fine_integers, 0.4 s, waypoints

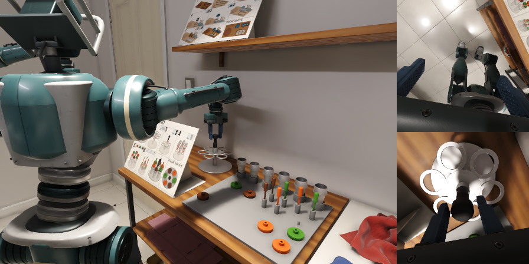R 536 -425 171, -1 0 -100, 44 -90 -1, 42. L 309 170 389, 0 0 -100, 0 -100 0, 110. Base. Camera -552 -432 511, 96 8 -28, 8 -100 -1
53632,-42531,17112,-30524,-7166,87,4202,30873,17027,38916,-31415,-10,16,11000,0,0,0

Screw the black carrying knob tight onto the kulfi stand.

53640,-42500,17113,-27798,-14538,104,4202,30872,17030,38911,-31415,-9,18,11000,-4,0,0
